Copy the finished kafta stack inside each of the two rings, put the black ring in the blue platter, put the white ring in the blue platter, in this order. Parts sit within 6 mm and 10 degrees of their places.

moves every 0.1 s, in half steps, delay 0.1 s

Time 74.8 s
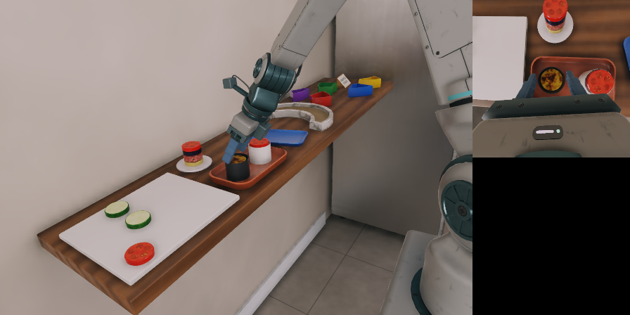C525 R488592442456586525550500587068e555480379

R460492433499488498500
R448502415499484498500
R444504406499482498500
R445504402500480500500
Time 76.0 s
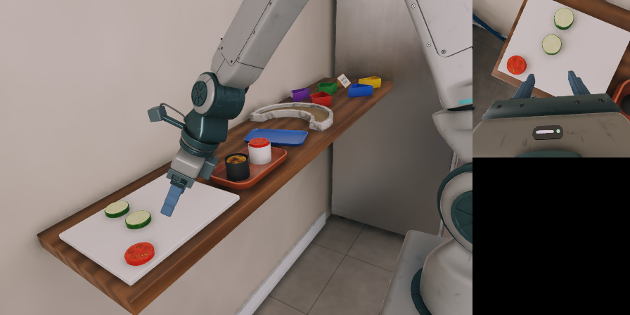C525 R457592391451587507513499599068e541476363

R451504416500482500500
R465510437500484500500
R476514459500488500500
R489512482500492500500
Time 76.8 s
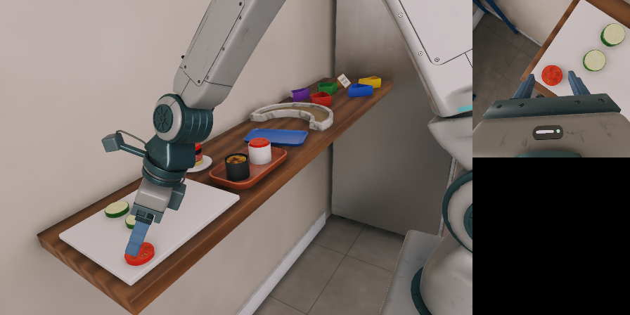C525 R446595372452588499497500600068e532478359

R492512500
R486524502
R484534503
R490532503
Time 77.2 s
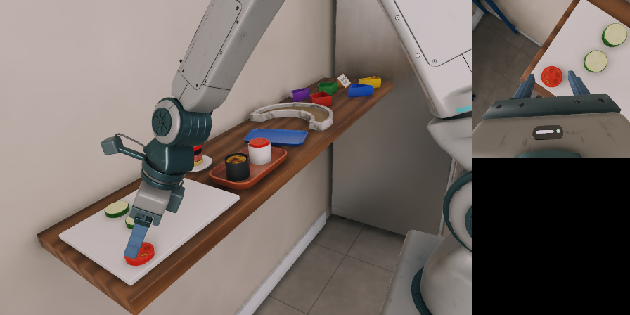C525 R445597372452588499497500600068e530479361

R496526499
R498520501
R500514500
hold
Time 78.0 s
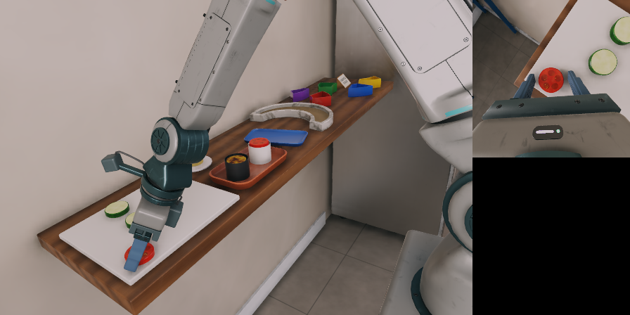C525 R443604372452588499497500600053e525483364

hold
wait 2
R503486503
R507472510500502500500
R523466531500508500500
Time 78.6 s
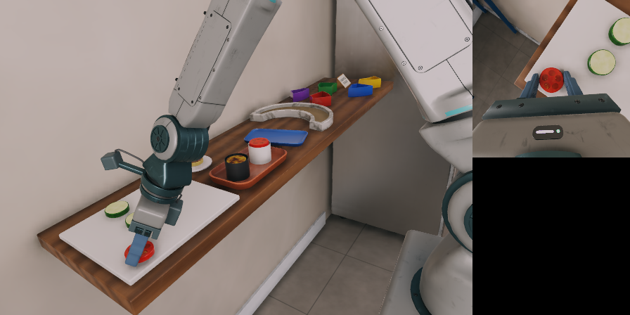C525 R443602372452588499497500600050e526482364

R540472553500512500500
R555478574500516500500
R562482586500518500500
R565484589500520500500
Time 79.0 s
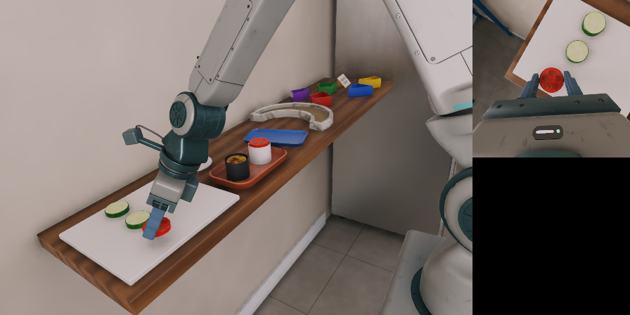C525 R452596384452587503506500600050e534479364

R566484591500522500500e554492522
R566484591500522500500e551494517
R566484593500522500500e543494513
R566484591500524500500e537494506
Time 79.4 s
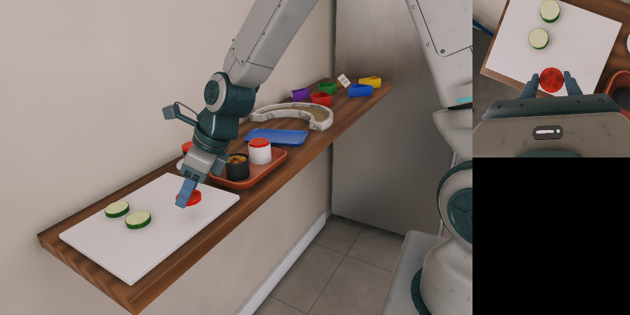C525 R465593402453587510521500598050e545477368

R566482591500524500500
R568482591500522500500
R565482589500522500500
R562486584500522500500
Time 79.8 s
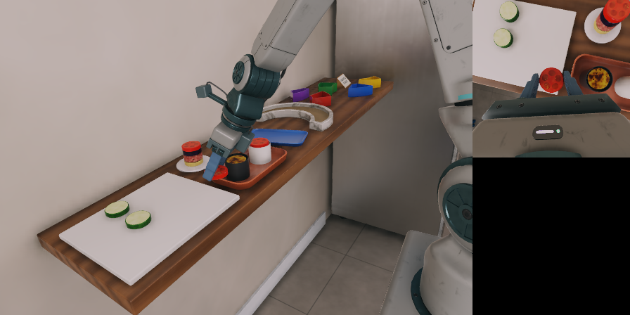C525 R479590420455587518536500593050e552476369

R555488576500520500500
R541498555499516498500
R525506535500512500500
R510510514500508500500
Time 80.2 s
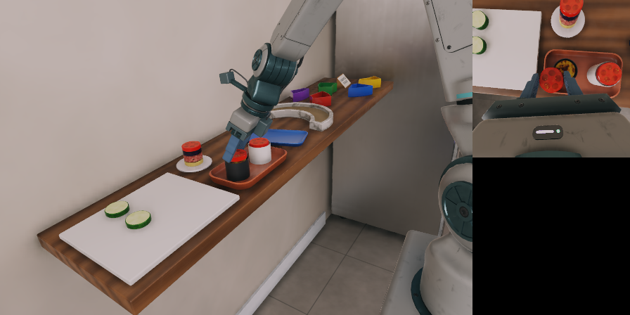C525 R489588433458588523548500588050e555476371

R504504505
hold
hold
R500500500
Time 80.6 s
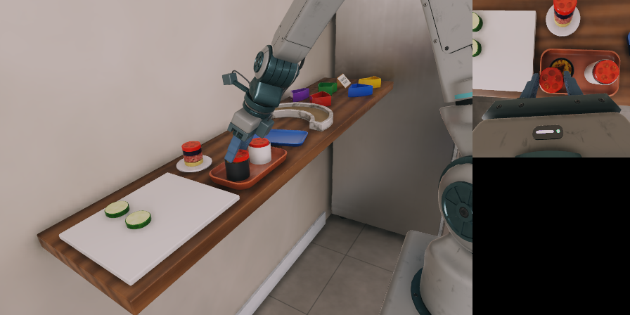C525 R490589434458587524550500586050e555476372

R501500502
R496502516
R492504531
R491508540
R494510535
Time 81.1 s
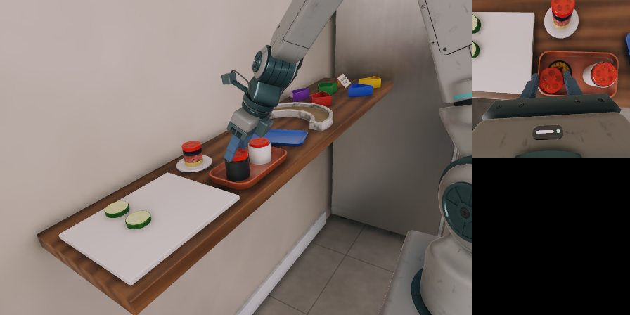C525 R489589437458587524550500586050e554477373

R496514522
R498516509
R501512502
R500506500500500500521
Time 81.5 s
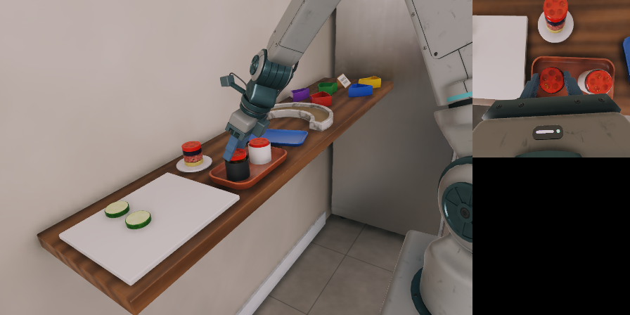C525 R488592442458588524550500587050e553480378

hold
hold
hold
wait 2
R504510499
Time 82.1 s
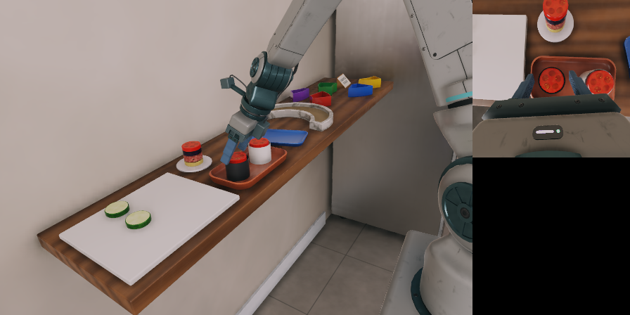C525 R488593442458588524550500587071e553481379

R507520496
R507524496
R505518496
hold
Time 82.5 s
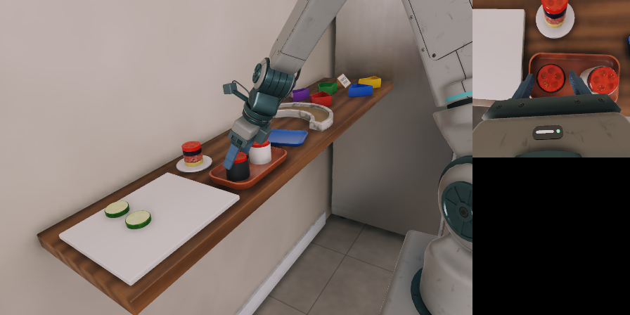C525 R489597442458588524550501587071e553482380

hold
hold
R500500500500500500485
hold
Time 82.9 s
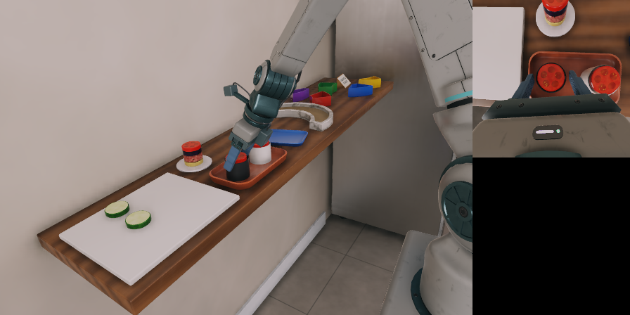C525 R489597442458588524550500587070e554482381

hold
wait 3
R500486500
R500470500
R500452500e506480469
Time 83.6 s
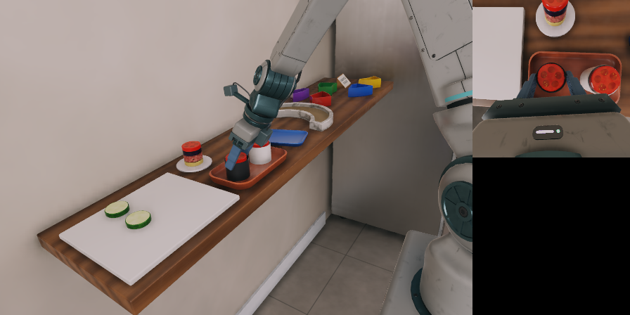C525 R489597442458588524550501587059e554482381

R500442500e506478465
R500438500e508478462
R501438504
R506446519500502500500
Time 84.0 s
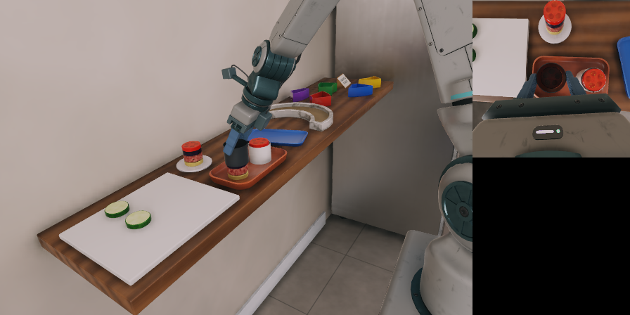C525 R489586442458588524550500587059e555478374

R512458542500504500500
R520478569500506500500
R529492592500508500500
R532500605500510500500
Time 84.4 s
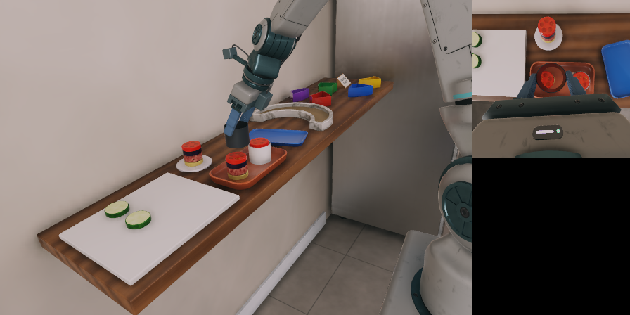C525 R492577449459588525552500585059e555477373

R534502609500512500500
R534502609502512499500
R535502608502512499500e503542562
R535504608501514502500
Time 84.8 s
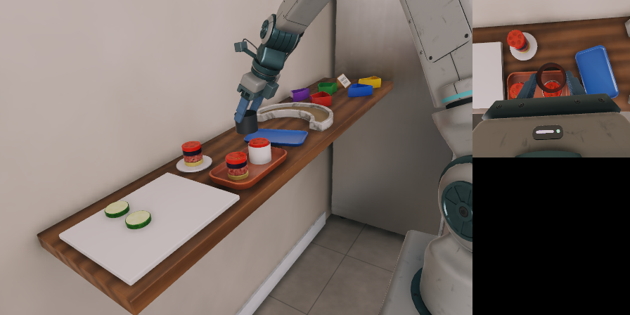C525 R498578471461588528558500581059e554484384

R535508606501514502500
R530516597500514500500
R524526585502512499500
R519536565502512499500
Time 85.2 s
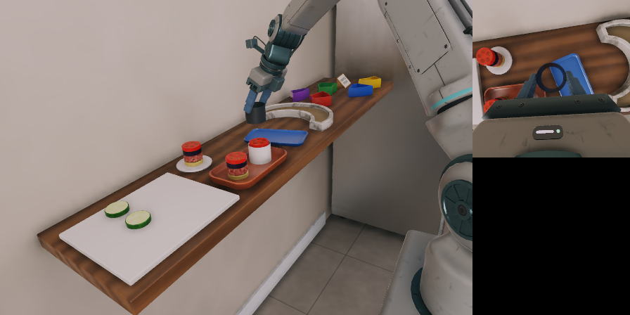C525 R506580492464588531566500575059e554494397

R516544549502510499500
R508546529501510502500
R504542515501508502500
R503526503
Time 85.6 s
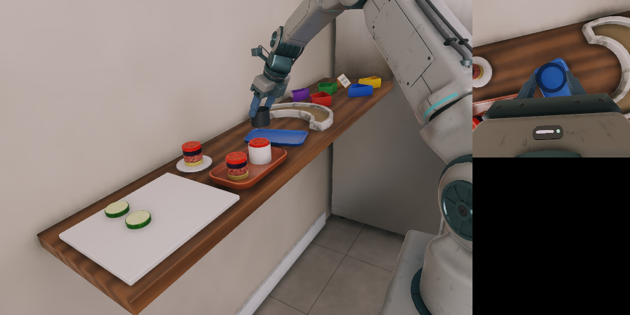C525 R509588502466588534571500570059e552503404

hold
hold
R500498500
hold
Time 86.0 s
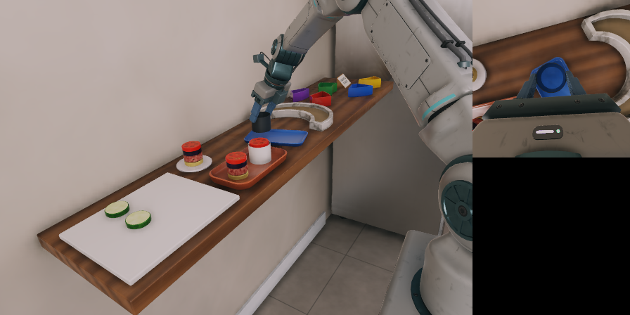C525 R509592503466587535572500569059e552504405

R500506500
R500520500
R500530500
R500528500
R500518500
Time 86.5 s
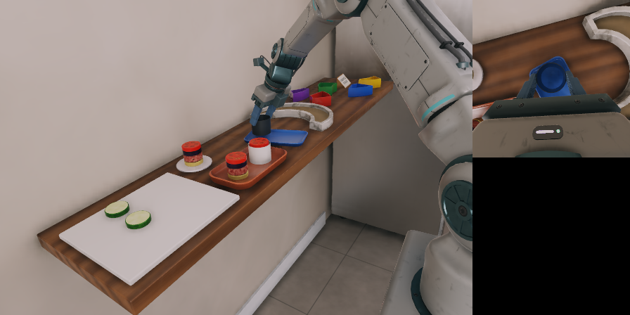C525 R509595503466587535572500569059e552505406

R500508500
R500504500500500500512
hold
hold
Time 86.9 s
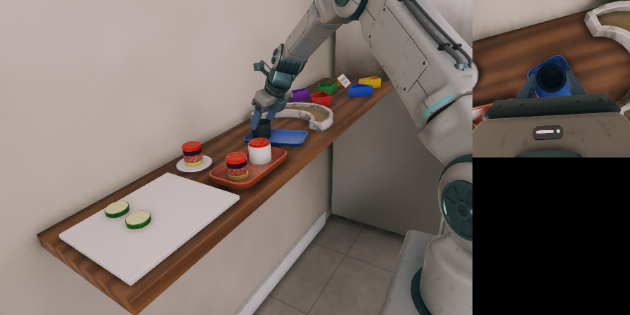C525 R509598503466587535572500569070e552506407

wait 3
R500484500
R499468496
R498458486
R499460473500498500500
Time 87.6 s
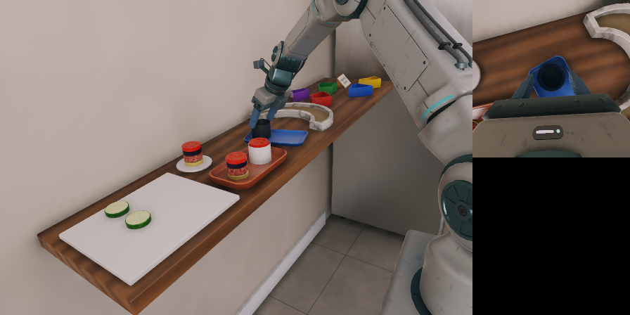C525 R509595503466587535572500569071e552505406

R497470455500496500500
R496480437502494501500e520452461
R495488416502494501500e523446452
R495492404501494502500e524444445
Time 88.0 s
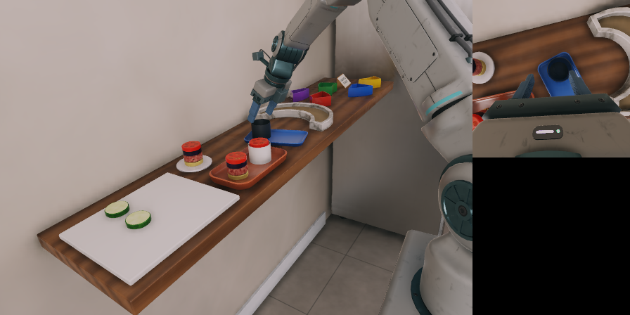C525 R508589495465587535571500571071e554497400

R493492396500492500500e521444442
R493494396500492500500
R495494404501492502500
R496498414501494502500
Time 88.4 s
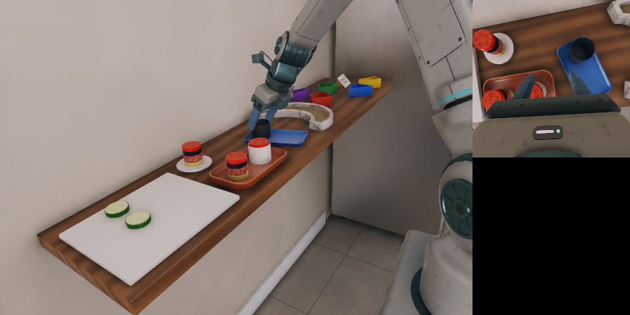C525 R507587475463586534567500574071e558486388

R497504438501494502500
R495510462
R499510484500496500500
hold
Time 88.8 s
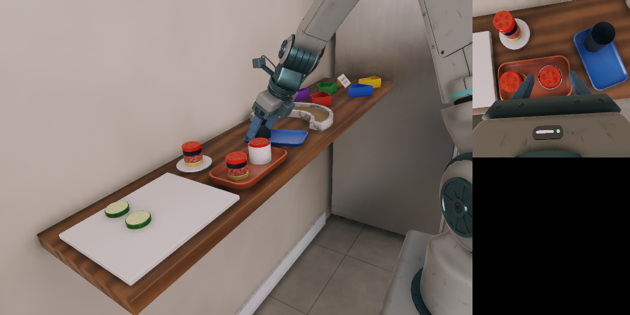C525 R506587461460586533564500577071e561481382

R499500498
hold
hold
R495510504
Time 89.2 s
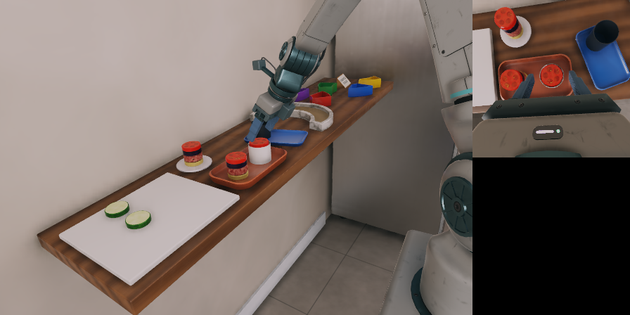C525 R506588460460586533563500577071e561481381

R492522507
R492534507
R497540505
R500534500
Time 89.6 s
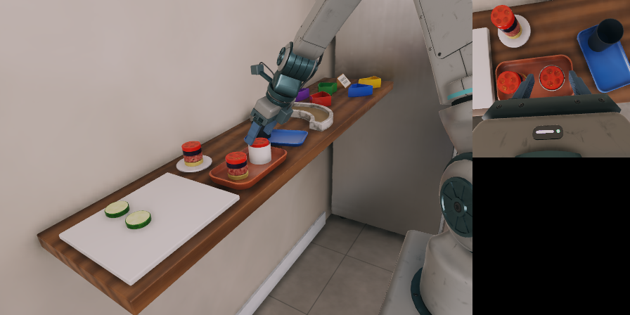C525 R504592461460586533563500577071e561483384

R502526499
R500512500
R500506500
hold
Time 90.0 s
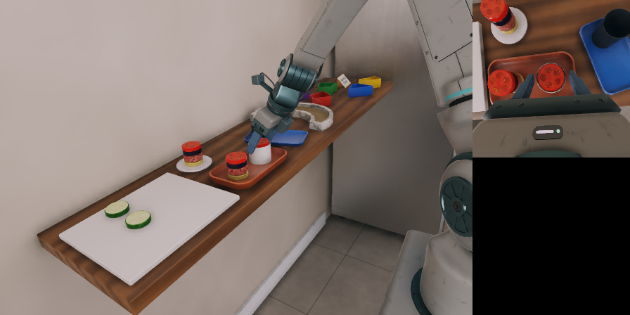C525 R505597461460586533563500577071e561485388

R500500500500500500486
hold
hold
hold
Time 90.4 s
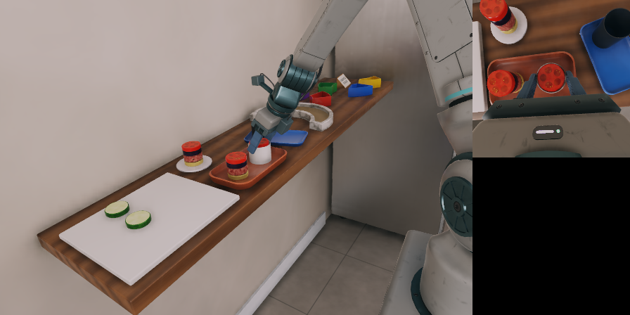C525 R505597462460586533563500577059e561486388

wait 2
R500482500
R499466498
R499448498
R499440498
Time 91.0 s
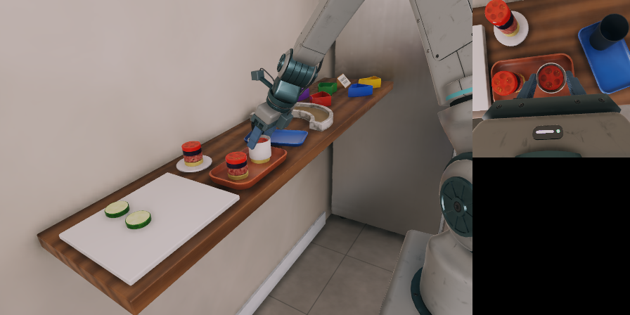C525 R505593461460586533563500577059e561484386

R502436501
R506442507500502500500
R518456526500504500500
R532474547500506500500e513506511
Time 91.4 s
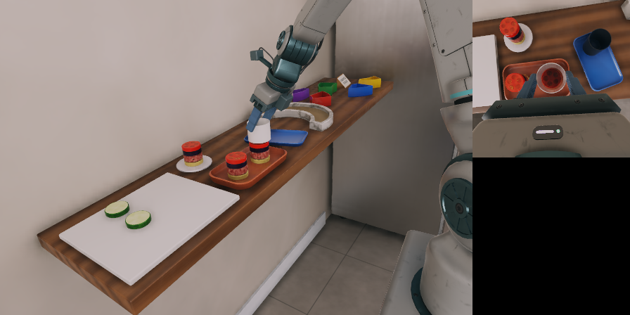C525 R505581462461586533564500577059e560480379

R552488572500508500500
R565496587500510500500
R565502589500512500500
R559506583500512500500
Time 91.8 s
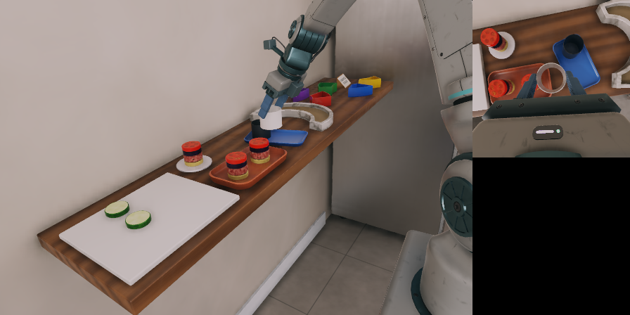C525 R516579477463586535568500573059e562482383

R552514572500512500500
R543524563501512502500
R532534547501512502500
R524540533502512499500
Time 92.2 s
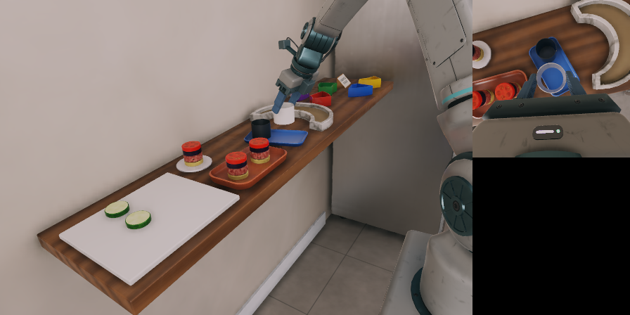C525 R526583491465586538574501567059e564489392

R516544520502510499500
R508542512500508500500
R504526505500506500500
R500510500
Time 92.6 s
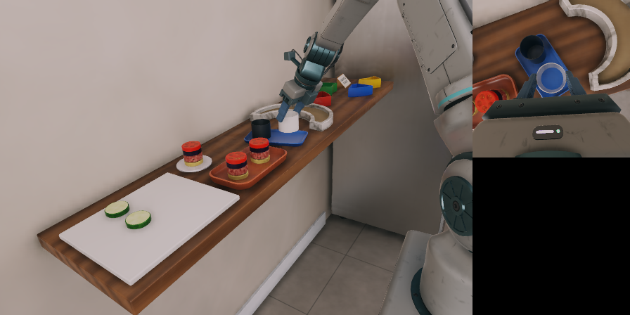C525 R529591495468586540578501562059e564494398

hold
hold
hold
R500512500
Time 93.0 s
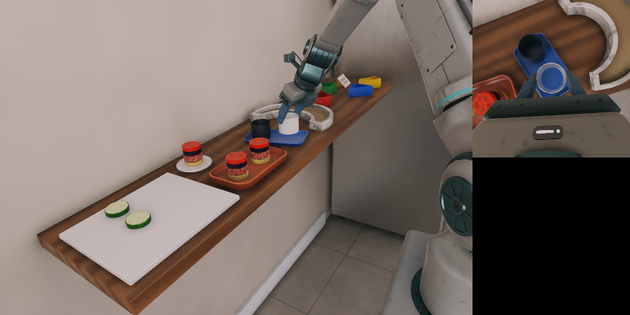C525 R529592495468586541579500561059e563494398

R500526500e510512512
R500532500
R500524500
R499514498
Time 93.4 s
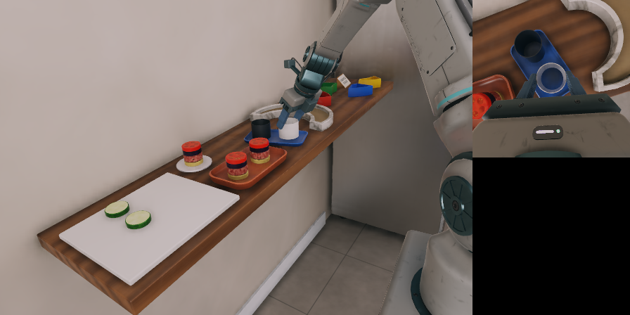C525 R529596495468586541579500561059e565496400

R499506498500500500512
hold
hold
hold
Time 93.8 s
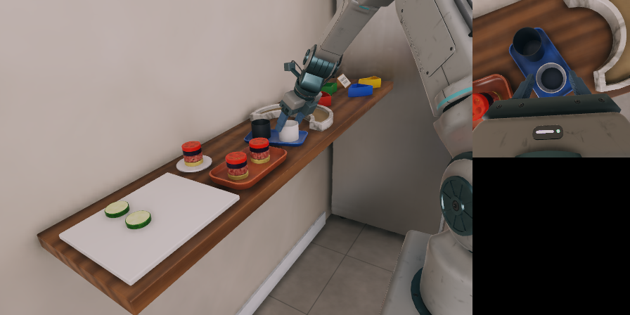C525 R529598495468586541579500561071e565497401

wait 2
R500482500
R502464499500500500529
R506446492
R512442484
R520436475
